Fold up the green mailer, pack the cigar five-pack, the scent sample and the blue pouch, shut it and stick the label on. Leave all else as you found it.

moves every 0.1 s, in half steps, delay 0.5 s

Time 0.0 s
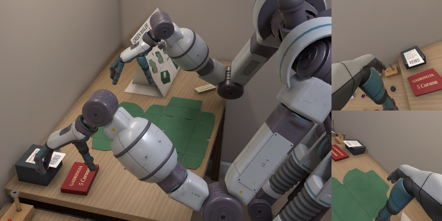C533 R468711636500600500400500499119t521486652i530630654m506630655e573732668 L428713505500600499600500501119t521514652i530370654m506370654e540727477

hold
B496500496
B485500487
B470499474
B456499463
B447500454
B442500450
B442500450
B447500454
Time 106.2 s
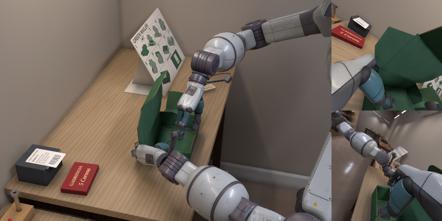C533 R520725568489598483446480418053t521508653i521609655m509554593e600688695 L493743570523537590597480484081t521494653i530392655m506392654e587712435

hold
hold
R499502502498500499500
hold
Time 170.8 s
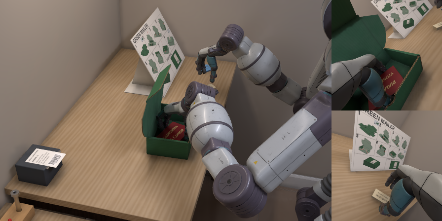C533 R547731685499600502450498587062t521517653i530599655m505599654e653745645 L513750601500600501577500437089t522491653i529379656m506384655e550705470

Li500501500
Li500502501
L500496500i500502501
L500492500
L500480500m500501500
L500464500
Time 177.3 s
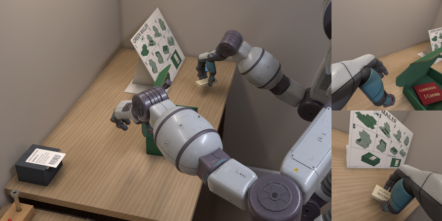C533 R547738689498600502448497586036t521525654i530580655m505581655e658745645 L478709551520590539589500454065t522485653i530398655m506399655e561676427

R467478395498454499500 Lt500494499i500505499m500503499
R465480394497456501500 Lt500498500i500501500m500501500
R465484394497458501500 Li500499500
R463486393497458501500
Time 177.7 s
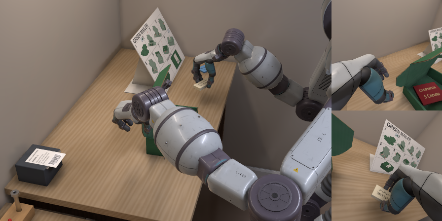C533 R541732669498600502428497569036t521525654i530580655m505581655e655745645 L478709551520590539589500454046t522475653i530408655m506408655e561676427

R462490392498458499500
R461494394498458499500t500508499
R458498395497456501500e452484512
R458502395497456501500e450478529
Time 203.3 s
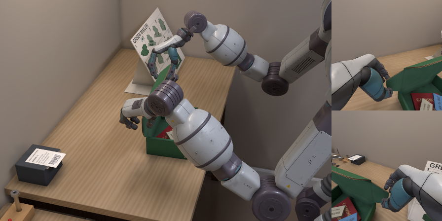C533 R497711645494590457401499513027t521534653i530582654m506581654e621727667 L481712562512590543596500473025t521466653i530421655m506420655e580735494

Rt500504500i500496500m500495500 Lt500495500m500506500
Rt500504500i500496500m500495500 Lt500495500i500504499
R500500500500502500500t499500500i500496500m500495500 L500500500500498500500t500495500
R503500499500506500500i500496500m500496500 L503500499500494500500t500495498i500506498m500502499
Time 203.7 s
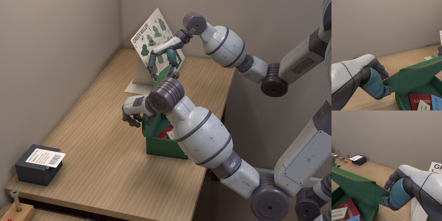C533 R497711642494590457401499513017t522539653i530577654m506575654e620728666 L482712564512590543596500473012t521460653i530428655m506427655e580735496

R508500497500524500500t500498500i500496500 L507500499500476500500t501491496i500509497m500503498e519510503
R513500495500542500500t500499500i500495500 L516500499500458500500t501487495i499512496m501505497e528512489
R521498490500552500500t500501500i500497500 L522500500498448499500t501486495e533516501
R522498486503554499500t501507499i500498499m500498499 L526500502498446499500e529514505
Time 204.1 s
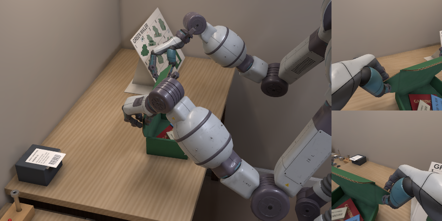C533 R497711642494590457401499513007t522543653i530572654m506569654e620728666 L482712564512590543596500473001t522455654i530434655m506434655e580735496

R527500482503554499500t501512497i500496498m500496498 L532502507500446500500t502486496i500508497m500506497e527512504
R528500474500552500500t502515496i500494497m500494497 L536502513500446500500t503486496m500507497e518508504
R529500463500546500500t503512496m501492496 L540502522498454499500e507504508
R525500459500534500500t504511497i500493498m501490496e500514460 L540502528498468499500e506506521
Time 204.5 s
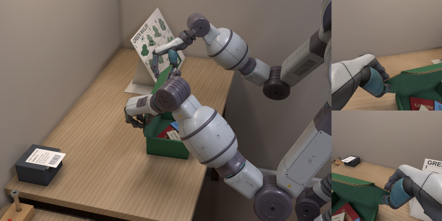C533 R498711642486590459405499530004t521542653i530567655m506565655e623731662 L483712564505590544599500490000t521455653i530437655m506435655e583737495

R513502469501518498500i499491497m501492497e498506486 L524502523500482500500e505506522
Rt502510497i499490496m500495498e495500497 L508504515
Rm500498499 Li500513495m500501499
hold
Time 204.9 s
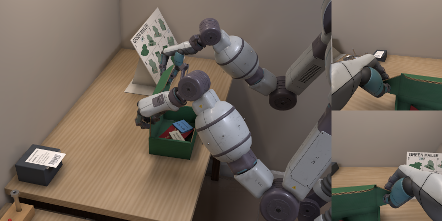C533 R503711639471590467424499565000t519547652i530565653m505567655e627737651 L488712564487590543595500530000t520454653i529437655m506433655e589740496

Rt501508497i500492497m500499499 L504504506t501490497i500510497
R503504488500496500500t500503499i500497499m500499500 L509506509499504497500t500497499i499503499
R511506483t500499500i500500501m501500500 L515508510498506499500t499500500i499500500m500500501
R516506481498494499500i500499500m500501500 L520508510500508500500t499501500m500499501
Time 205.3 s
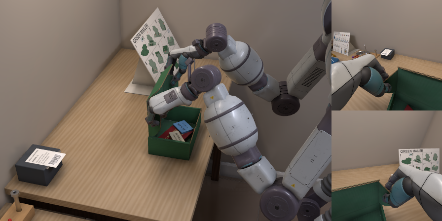C533 R506710635466590473436499577000t522546653i529568655m506562654e627739646 L493712567479589540589501546000t522454653i530433656m506438653e590741499

R514506480498494499500t500499500i500499499 L520508510i500500499m500498500
R511504478t500499500i500499499m500502500 L518506513501504498500t500500499e501500489
R505504476500496500500t500497500i500500499m500503500 L515504519t499502499i500499499m500496500e491496487
R504504473t499493500i501502498m500509500 L514504520t498506499i500493499m500491500e493496496
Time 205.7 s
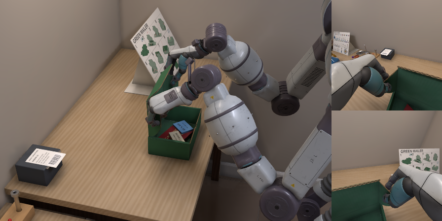C533 R507711635467590473435499576000t521546653i529569655m505562654e627739646 L494712568480590539589500545000t523454653i530432656m506438653e590741499

R502504472t499489500i501506498m500512500 L514504522t497510500i501492498m500487501e501500507
R503502477t499485500i502507498m500516501 L511502519t497513499i501488498m500486501e502500510
R502500483t500485499i502508498m500514501 L507502512t497515499i501491496m500487501e502500505
R503500488t500490500i501509498m500514501 L505502507498504499500t500511500i501491497m500488501e502500501
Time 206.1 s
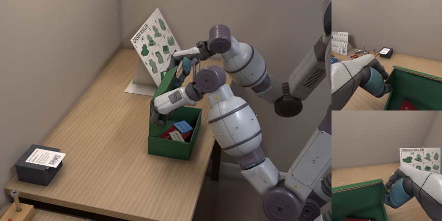C533 R510711632467590472434499575004t522544653i529574656m506563654e630740645 L498713569480589540590501543004t523457654i529427657m506436653e592741497

R503500495500496500500t500492500i501511498m500512500 L505502503t501508501i501492497m500488500e500500496
R504498506504490500500t500492501i501512499m500512500 L502498492496510503500t501507501i501491499m500489500e499498479
R504498520508484502500t500490500i501512500m500511500 L496498480496516505500t500509500i501491499m500489500e497496461
R502496528510480503500t500489500i500511500m500511500 L491496473493520505500t500510500i500491500m500489500
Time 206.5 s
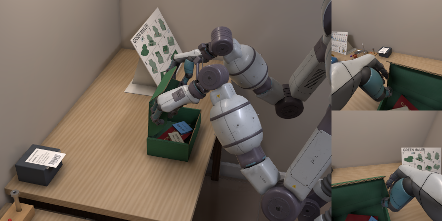C533 R511711627467590472433499575028t521533653i529585655m506576654e630741643 L501713573481590540591500542028t521467653i530414655m506423654e592741497

R502498532510480503500t500492500i500508501m500509500 L489496468492520507500t500511500i500491500m500489500
R502496532509480504500i499500502 L488494470492522507500t500511500i500491501m500489500
R502496532511478505500t501500500i499496502 L488498470491522509500t500511500i500494502m500489500
R497494530514476507500t500501500i499495501 L484494474489522513500t500511500i499496502m500489500
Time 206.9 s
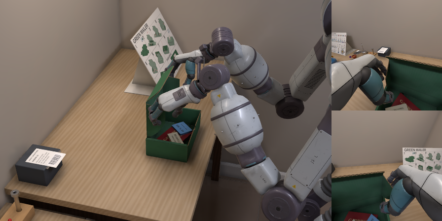C533 R512712627468591472431498572056t521520653i531600652m506593655e631741644 L502713572482590539592502539055t521480653i530401652m506408654e592741496

R490494524520476510500t500501500 L480494481488524516500t500511500i499495502m500490500
R487492522521476512500 L477492484486526520500t500506500i500495501m500493500
R485492522522474515500 L476492486485526522500t500502500
R483492521522474515500 L478492487484526523500t500498500i500499500
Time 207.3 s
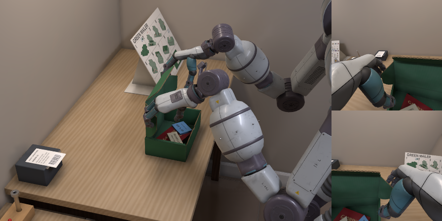C533 R512711633470592474421491561078t521509653i531611654m506605655e635738654 L500712566483592537597508524081t521493653i530389652m506394655e590739484

R483492521522474515500 L478490487486526524500
R482492518521476517500e524474547 L476490490489524523500e495470442
R482492514518480518500e523478540 L473488496491520522500e493474454
R479492510514484518500e518486527 L470486501494516522500e495480469
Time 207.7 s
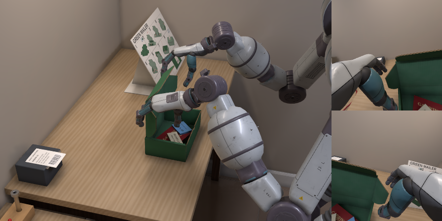C533 R510709639468593482413478543075t521510653i530606655m506606655e639734665 L495711561478593531598521505105t521506653i530381655m506381655e589734472

R476492508511486519500 L468486506497514521500
R473492509513486520500 L466486506498514521500
R474494507513486520500 L468488506497514523500
R474492507511486519500 L468486506497514523500
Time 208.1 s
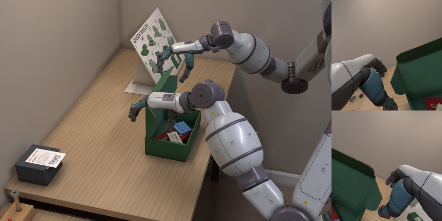C533 R506707644460591491410463521075t521510653i530606655m506606655e644729676 L490708559468591525591537483104t521504653i530380655m506380655e587728459

R477494506509486518500 L471486506498514521500
R487496505505492512500 L480492504498508513500
R496500503503498504500 L493498501
hold
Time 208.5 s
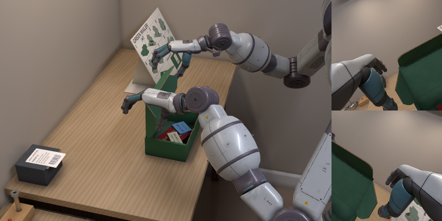C533 R501705646449586495414449506075t521510653i530606655m506606655e647726681 L482705560456586526582550471104t521504653i530380655m506380655e585724454

hold
hold
R504500487500504500500 L499500511500504500500
R510498476500508500500 L497500523500508500500
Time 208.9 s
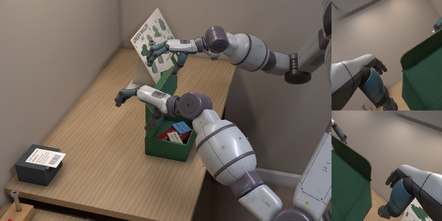C533 R496703648440580496420440494075t521510653i530606655m506606655e648724684 L476702561447580528571560463104t521504653i530380655m506380655e584721450

R512500470500510500500 L497500525500510500500
R513500469500510500500 L500500527502508501500
R515500461500510500500 L515500529
R515500452500508500500 L530500535500498500500
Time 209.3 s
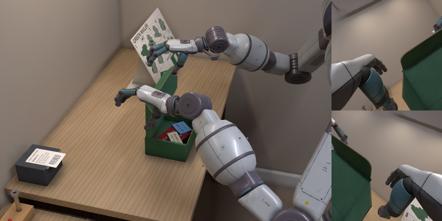C533 R496703648440580497421440494075t521510653i530606655m506606655e648724684 L476702561447580528571560463104t521504653i530380655m506380655e584721450

R511500445501504498500 L535500542498498499500
R504500446502500496500 L533502545497504496500t501500500
R499500462498494495500 L523502540495524493500e464466482
R497500479496490494500t502501500 L515502532493542492500e439424439
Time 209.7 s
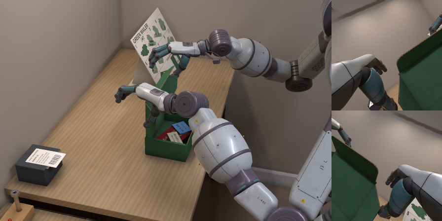C533 R498703642439580500420439500075t521510653i530606655m506606655e648730676 L475702566448580531568560459104t521504653i530380655m506380655e581721452

R495500491494490495500 L509502522494552490500t502500500
R497504496493494496500 L510504516495554491500
R497498501495498497500 L510496507504548495500t503499500e453398432
R498500499496498498500t503502500 L511496501512540499500t504498501e468406438
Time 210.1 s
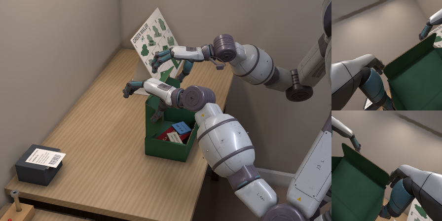C533 R501703631440580503420440502075t520510653i530606655m506606655e645735666 L482703575449580531569559458104t520504653i530380655m506380655e582725459

R498500499496498498500 L511494496513536500500
Rt504502500 L509496495513532500500t504497501
R500500500498498499500 L506496496513530500500t504497501e494480490
R500500500497498501500 L505496498513530500500t504496501e508530515
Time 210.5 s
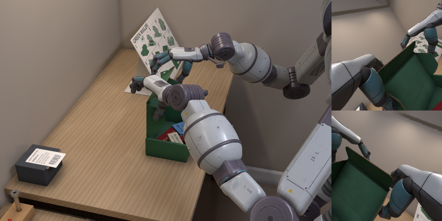C533 R500704628443582496418443499076t520509653i530606655m506606655e643733669 L486704581466585540552553433105t519505653i530380655m506380655e568706445

R500500500496498500500 L511498501511534501500e512556535
R501504498495498497500 L517500502509544500500
R504506500495498497500t503501501 L521502503506550501500t502496500
R507512499493496496500 L525510503500548500500
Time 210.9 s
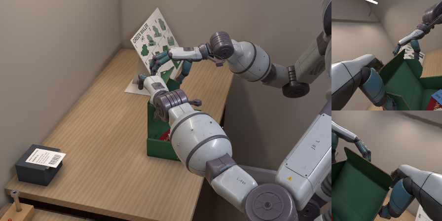C533 R500704628445583494417444499075t520510653i530606655m506606655e643732670 L489703582479581554532558425106t521506653i530380655m506380655e562688434

R513518497490496493500 L529516501496542498500t501496500
R518522495489494490500t503501500 L532520498496534498500t500496501
R519528494488494488500 L536526495496528498500
R518532495486494482500 L536532495496524500500e494504513
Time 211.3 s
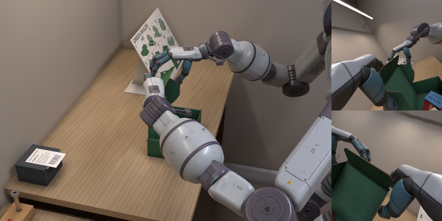C533 R500704628445583491417445498075t521510653i530606655m506606655e643732671 L492702581494577564511564424105t522506653i530380655m506380655e563696440

R518538495486494480500 L533538496496524500500t499497501e495504511
R516542495488496479500 L533540496496522500500e497506512
R513546495491496478500t502499500 L531544495496520500500t498497501
R511544496495498478500 L527548495496520500500t498497500i500503501
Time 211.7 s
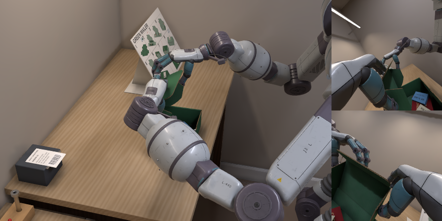C533 R503707627450585484414449498075t522511654i530606655m506606655e646731674 L498705581513577562487564424104t524504653i529380654m506380655e559700449

R510540503498500481500t501499500 L518546491493516501500i499504501m500503500
R507526512499500488500 L505532485493510501500t499499500i498506501m500501500
R505512516501500494500 L498518481496506500500t500496501i498508501
Rt500499500 L499510488t501496501
